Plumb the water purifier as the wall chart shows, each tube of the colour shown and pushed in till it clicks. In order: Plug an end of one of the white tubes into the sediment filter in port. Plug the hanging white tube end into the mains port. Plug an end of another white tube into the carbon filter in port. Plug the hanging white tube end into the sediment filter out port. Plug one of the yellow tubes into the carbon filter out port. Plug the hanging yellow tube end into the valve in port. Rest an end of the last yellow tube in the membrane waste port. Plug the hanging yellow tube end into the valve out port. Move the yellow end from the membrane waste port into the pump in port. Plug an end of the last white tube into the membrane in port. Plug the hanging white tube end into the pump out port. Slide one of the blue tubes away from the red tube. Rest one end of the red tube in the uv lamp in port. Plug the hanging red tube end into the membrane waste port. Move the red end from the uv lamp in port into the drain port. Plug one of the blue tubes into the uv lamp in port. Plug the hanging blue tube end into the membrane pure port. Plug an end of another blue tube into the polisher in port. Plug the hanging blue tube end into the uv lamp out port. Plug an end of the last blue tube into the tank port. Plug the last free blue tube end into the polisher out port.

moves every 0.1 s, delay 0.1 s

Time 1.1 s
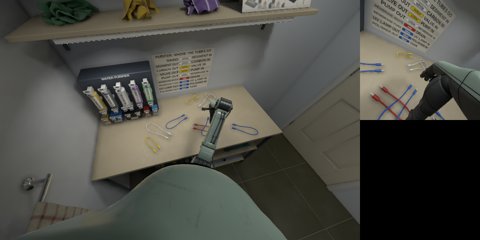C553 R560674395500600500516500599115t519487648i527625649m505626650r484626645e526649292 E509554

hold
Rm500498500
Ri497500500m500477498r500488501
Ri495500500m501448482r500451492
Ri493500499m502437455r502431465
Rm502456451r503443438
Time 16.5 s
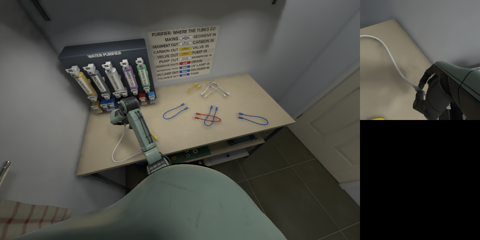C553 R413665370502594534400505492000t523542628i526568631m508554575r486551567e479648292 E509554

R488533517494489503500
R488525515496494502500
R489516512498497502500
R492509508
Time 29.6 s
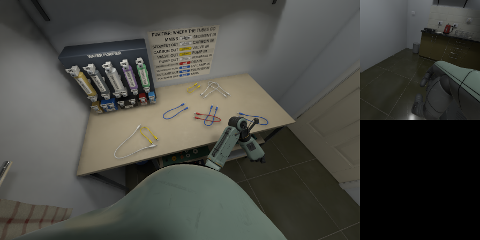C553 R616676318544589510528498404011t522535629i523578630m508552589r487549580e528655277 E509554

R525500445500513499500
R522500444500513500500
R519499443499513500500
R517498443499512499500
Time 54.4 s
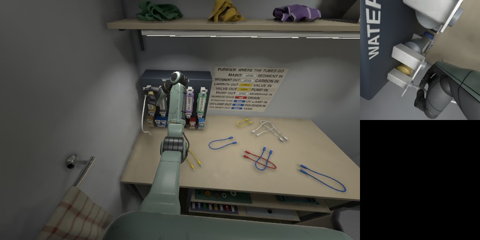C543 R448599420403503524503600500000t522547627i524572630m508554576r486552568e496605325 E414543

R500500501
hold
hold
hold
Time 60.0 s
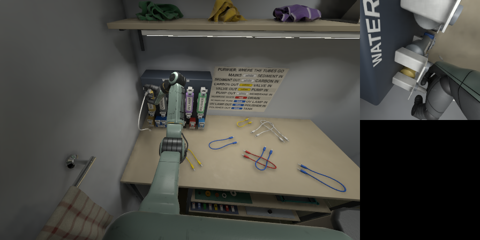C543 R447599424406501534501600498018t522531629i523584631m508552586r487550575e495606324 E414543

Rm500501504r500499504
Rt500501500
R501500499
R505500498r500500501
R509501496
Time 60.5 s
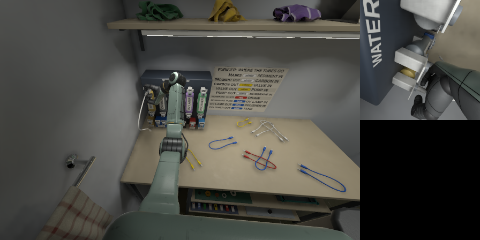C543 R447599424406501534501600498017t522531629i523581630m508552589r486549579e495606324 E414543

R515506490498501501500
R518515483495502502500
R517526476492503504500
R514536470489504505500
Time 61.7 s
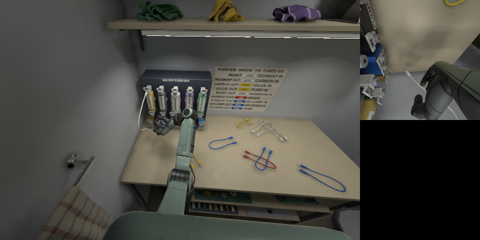C543 R461644398411504545478583449016t522532629i523581630m508552589r486549580e503636303 E414543

R501534490487501504500
R501520494492501502500
R500509498496501501500
R500503499
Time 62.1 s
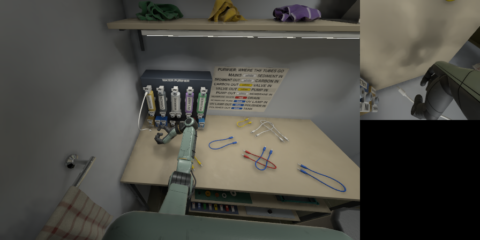C543 R462659394411506546470569433016t522532629i523581630m508552589r486549580e503637301 E414543

hold
hold
hold
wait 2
R494504507498502501500
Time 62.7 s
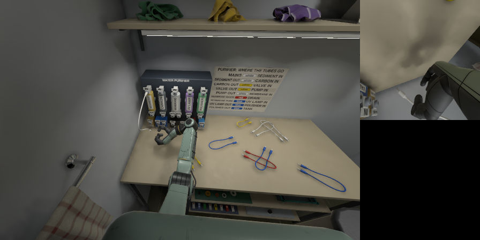C543 R462660394412507546470568433016t522532629i523581630m508552589r486549580e503637301 E414543

R488508514497504503500
R481512520496506504500
R477514523495508504500
R477509520497506503500
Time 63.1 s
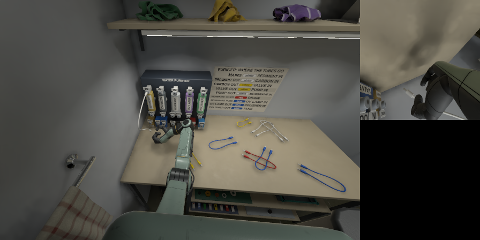C543 R455664401415505552462563432016t522532629i523581630m508552589r486549580e502635304 E414543

R481504513
R486501509
R490501505
R495500503
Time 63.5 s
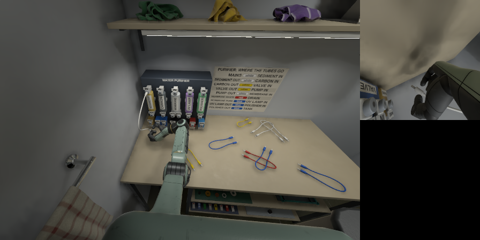C543 R448666407416504555459561432016t522532629i523581630m508552589r486549580e498630309 E414543

hold
hold
R500500499
Rt500501500i500498500
Rt500504500i501495500
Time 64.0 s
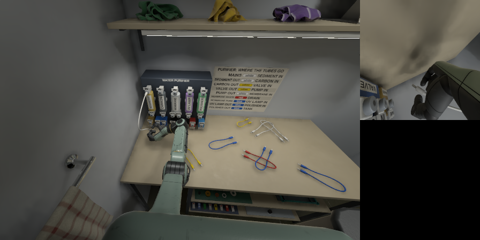C543 R447666407417504555459561432016t522532629i523581630m508552589r486549580e497629310 E414543

hold
Rt500503500i501495500
Rt500502500i500495500
Ri500495500
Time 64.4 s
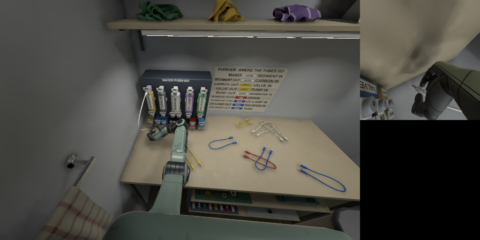C543 R447666407417504555459561432010t522536629i524576631m508552589r486549580e497629310 E414543

Rt500502499i501495500
Rt500503499i501495500
Rt500503500i501495500
Rt500503500i500495500
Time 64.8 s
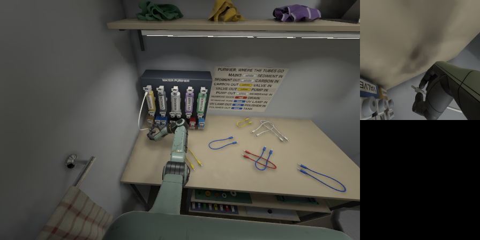C543 R447666407417504555459561432004t522538628i525570631m508552589r486549580e497629310 E414543

Rt500504500i500495500
Rt501505497i501495497r500500499
Rt502516491i503486490m500500497r500500497
Rt503526484i505477482m500499496r500500496
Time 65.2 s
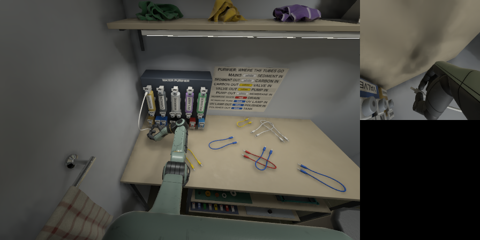C543 R447666407417504555459561432001t522539630i525567632m508552589r486549580e497629310 E414543

Rt504528482i505475481m500500496r500500496
Rt504530481i504473480m500500496r500500497
Rm500500496r500500497
Rm500500496r500500497
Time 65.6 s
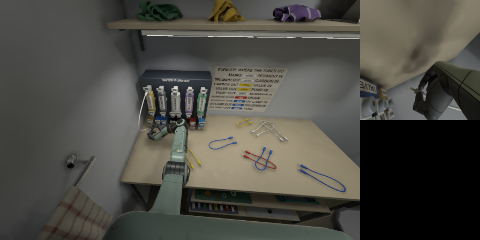C543 R447666407417504555459561432000t522539630i525565631m508552584r487549574e497629310 E414543

Rt505531478m500500496r500501497
Rm500500496r500501497
hold
Rm500501497r500501497
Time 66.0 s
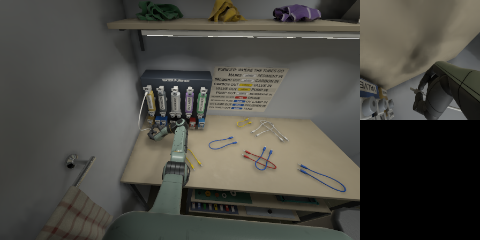C543 R447666407417504555459561432000t522539631i525565631m508552579r486550571e497629310 E414543

hold
hold
R499498499503499497500m500501499r500501499
R497497498508497493500
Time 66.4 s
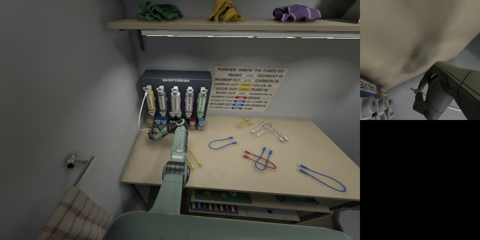C543 R447666407417504555459561432001t522540631i525565631m508553576r486550568e497629310 E414543

R494495497514494488500
R492494497520492484500
R492495499522490482500
R492497503523489481500i506475481
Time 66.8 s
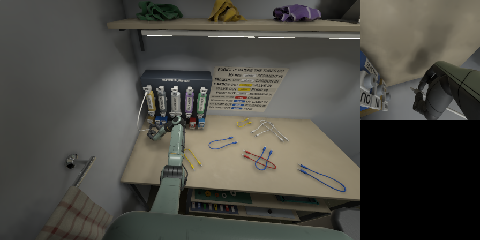C543 R445664406413508549476579444001t522540631i525565631m508554576r486551567e494634306 E414543

R492502507523489481500
R493508509522489481500
R493511512519489483500
R495512514516491487500
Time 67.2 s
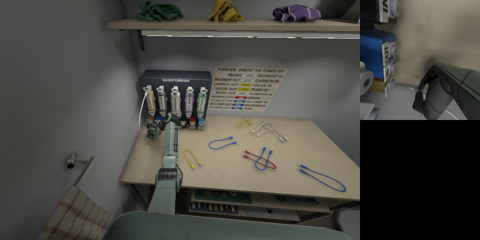C543 R441666408409519538509596474000t523541630i525566632m508554575r486551567e489635305 E414543

R497509513511495492500
R499506510505498496500
R500502505502500498500t503529480i506473479
hold
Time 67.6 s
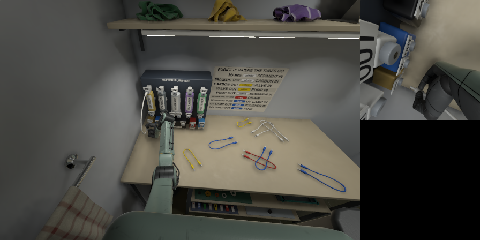C543 R440670413409526532524597492000t523542629i524566632m508554575r486551567e486633307 E414543

hold
hold
hold
hold
hold
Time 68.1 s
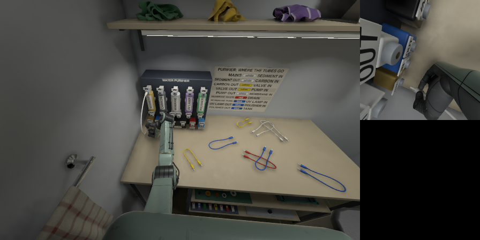C543 R440670413409526533525596492000t523542629i525566632m508554575r486551567e486633307 E414543

R502499506
R503499512
R503499514
R503501512
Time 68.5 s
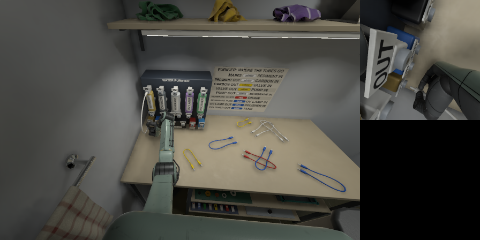C543 R441670417409526533525597492000t523542629i525566632m508554575r486551567e487630310 E414543

R502500508
R501499505
hold
hold
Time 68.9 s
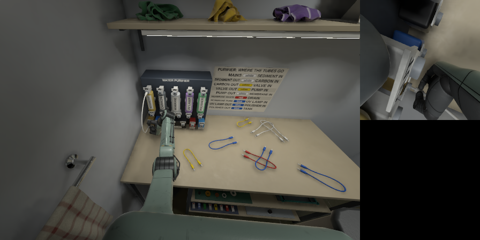C543 R441670420409526533525597492000t523542629i525566632m508554575r486551567e487625313 E414543

hold
hold
Rt503528481i506473478
hold
hold
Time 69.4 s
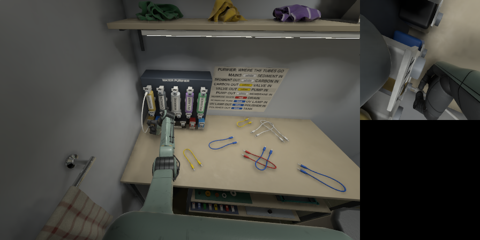C543 R441670420409526533525596492000t523542629i525566632m508554575r486551567e487625313 E414543

hold
hold
hold
R501501500502505500500
R501501500504508501500
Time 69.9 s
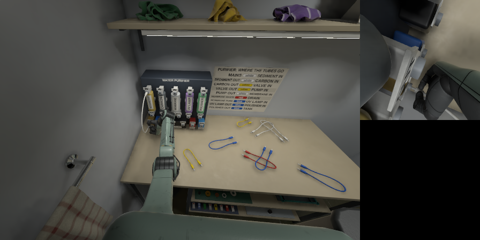C543 R441670420409526533525596492000t523542629i525566632m508554575r486551567e487625313 E414543

R501501501503506501500
R502500503
R503499505
R503498507
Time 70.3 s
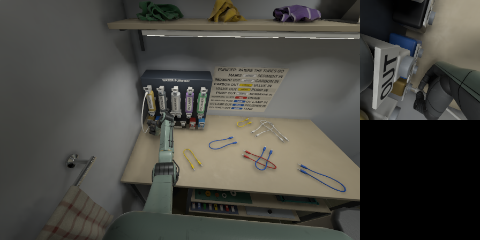C543 R442670421412524541524597494000t522542629i525566632m508554575r486551567e486630310 E414543

R502498510
R500498512
R500496514
R500496517t506527483i507472477
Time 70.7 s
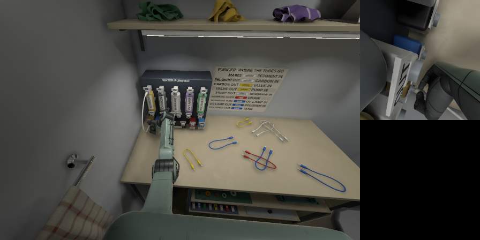C543 R442670424412524541524597493000t520542628i524567633m508554575r486551567e486625314 E414543

R499493515
R499491512
R499490512
R499491511
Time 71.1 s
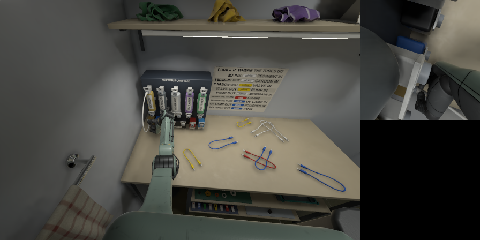C543 R442670426412525541524597492000t519543628i524568633m508554575r486551567e486624315 E414543

hold
hold
R499494507
R499496503
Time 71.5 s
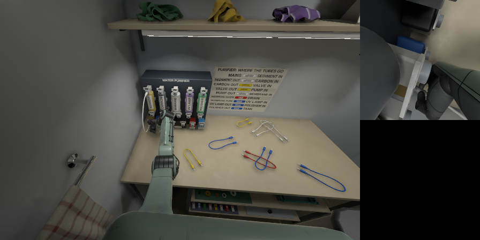C543 R442670425412525541524597492000t518544628i524568633m508554575r486551567e486624315 E414543

R500499499
R500501496
R500501496
hold
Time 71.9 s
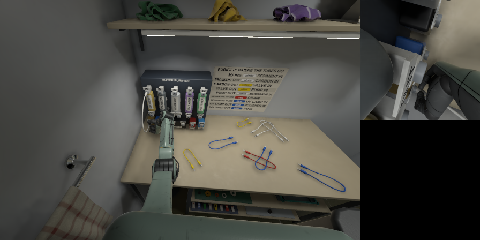C543 R442670424412524542524597494000t520543628i524567633m508554575r486551567e486627312 E414543

Rt506527482i507472478
hold
R500499499500500500500
hold
hold
hold
R500499499
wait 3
Rt505526483i506473479
R500500499t502513493i503486492
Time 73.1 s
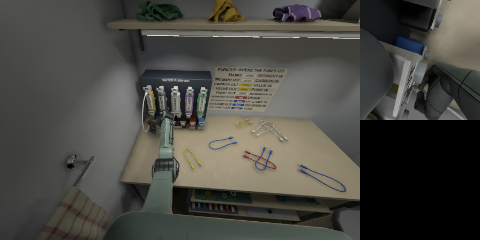C543 R442670424412524542524597494000t520543628i524567633m508554575r486551567e486627312 E414543

R500501497t500499500i500499500
Ri499500500
R499500498i499501500
Rt499500500i499502500
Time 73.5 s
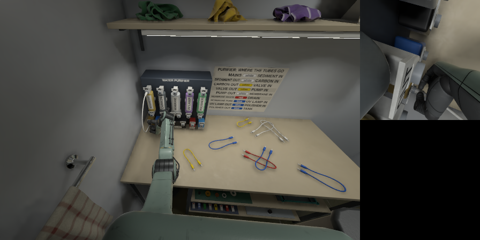C543 R442670424412524542524597494001t521541629i524568633m508554575r486551567e486627312 E414543

Rt500499500
Rt500495499i499506499m500500501r500499501
Rt501491500i499510498m500499506r500498506
Rt501488501i499511498m500498509r500497508
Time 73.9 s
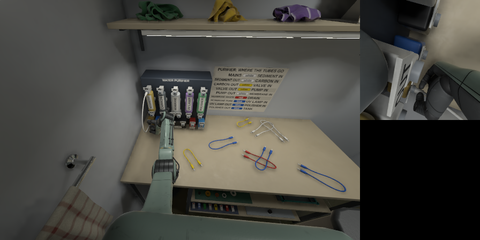C543 R442670423412524542524597494009t521536628i523575632m508554578r486550569e486628311 E414543

Rt501490502i499509499m500498509r500498508
Rt501491501i499508500m500500507r500500506
Rt499492503i499509500m500500505r500500504
Rt496491509i498510506
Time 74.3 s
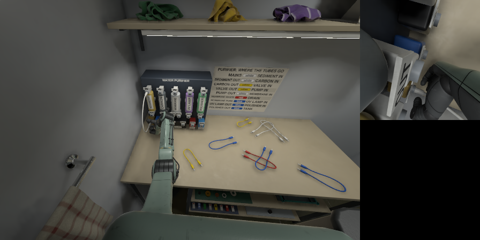C543 R442670423412524542524597494025t522525630i522585631m508552587r487548578e486628311 E414543

Rt496490514i497509511
Rt499493511i499504509
Rt500498504i499503506
Rt501501499i500502502
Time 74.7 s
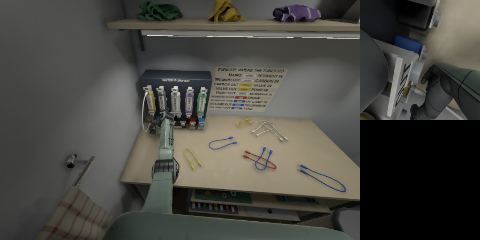C543 R442670423412524542524597494041t519513644i520595642m508552589r487548579e486628311 E414543

Rt500501498
hold
hold
R502499499
R506498498
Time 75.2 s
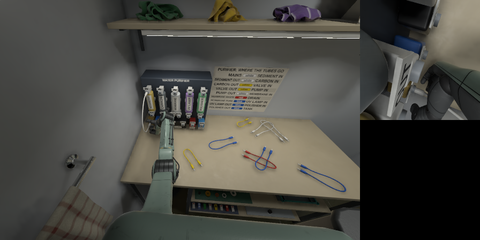C543 R442670423412524542524597494041t519515642i520597643m508552589r487548579e486627311 E414543

R510494496
R513488493
R512483489501498497500
R509480487502495493500
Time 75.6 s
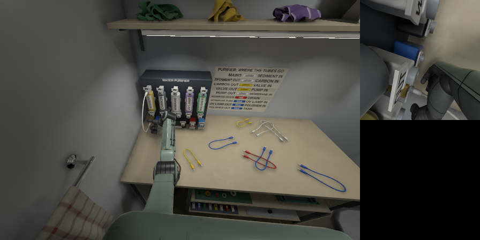C543 R447666421412525542525597494041t519515642i520597643m508552589r487548579e488631309 E414543

R507480487504491488500
R506483486506487482500
R506485485507485479500
R507486485507485478500
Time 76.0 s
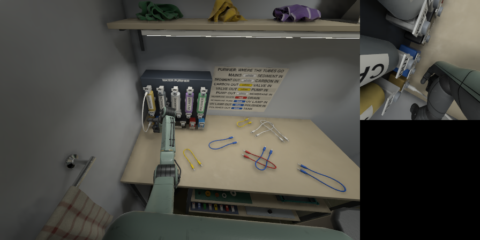C543 R450659415414538533541591504041t519515642i520597643m508552589r487548579e487632308 E414543

R507487484508485477500
R507487484508484476500
R506488485507485477500
R505489485506486478500
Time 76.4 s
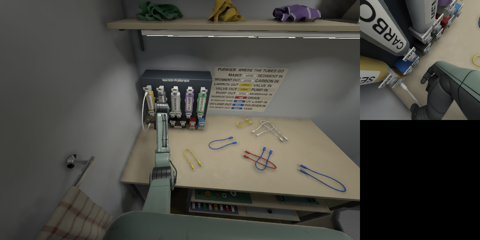C543 R454655408425563520566570526041t519515642i520597643m508552589r487548579e483634306 E414543

R504491488505488482500
R503493492503492488500
R501496495502495493500
R500499498
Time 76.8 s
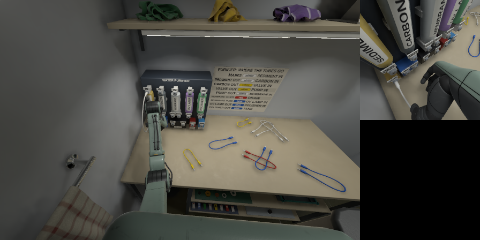C543 R457651402442580514577547543041t519515642i520597643m508552589r487548579e479636303 E414543

hold
hold
hold
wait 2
B497500500
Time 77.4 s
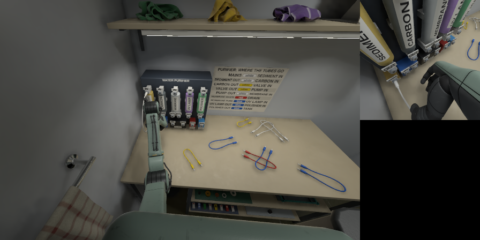C543 R457651402443581514577546544041t519515642i520597643m508552589r487548579e478636303 E414543

B492500500
B487500500
B482500501
B477500501
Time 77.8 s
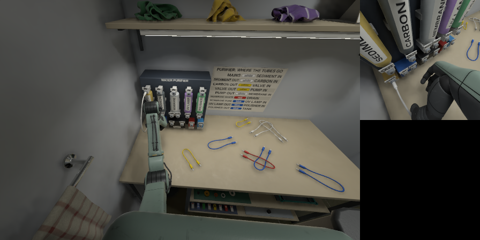C543 R457651402443581514577546544041t519515642i520597643m508552589r487548579e480636303 E414543

B472500501
B468500501
B463500501
B459500501
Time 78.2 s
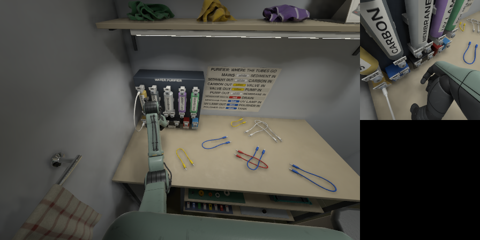C543 R457651402443581514577546544041t519515642i520597643m508552589r487548579e479636303 E414543

B455500501
B451500502
B448500502
B445500502
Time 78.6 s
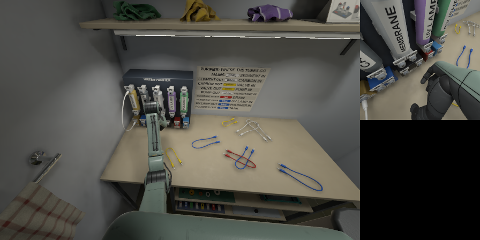C543 R457651402443581514577546544041t519515642i520597643m508552589r487548579e479636303 E414543

B443500502
B441500502
B439500502
B437500502
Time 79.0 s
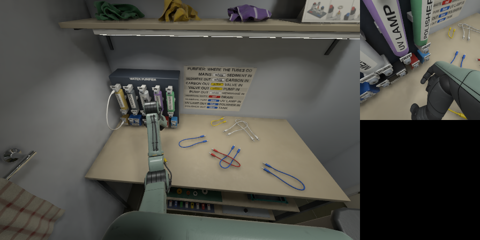C543 R457651402443581514577546544041t519515642i520597643m508552589r487548579e479636303 E414543

B435500503
B435500503
B435500502
B435500502
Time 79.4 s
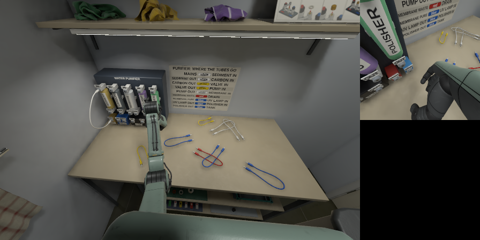C543 R457651402443581514577546544041t519515642i520597643m508552589r487548579e478636303 E414543

B435500502
B436500502
B438500502
B440500503
